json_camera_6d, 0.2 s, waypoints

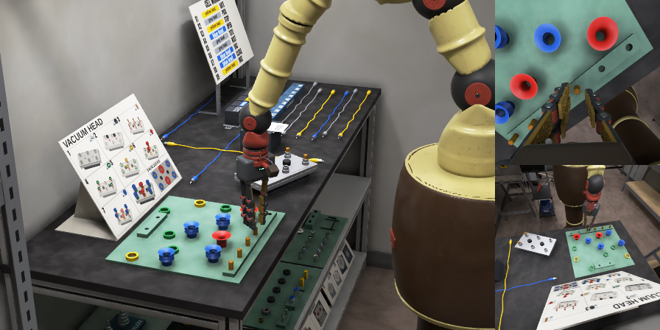R 22 139 2042, 1 92 40, 83 -23 51, 26. Camera 1006, -1 -92 -40
{"arm": {"position": [0.022, 0.139, 2.042], "rotation": [-0.558, -0.329, 0.762, 0.830, -0.230, 0.508], "gripper": 0.026}}

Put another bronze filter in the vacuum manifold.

{"arm": {"position": [0.022, 0.153, 2.048], "rotation": [-0.558, -0.329, 0.762, 0.830, -0.231, 0.508], "gripper": 0.000}}
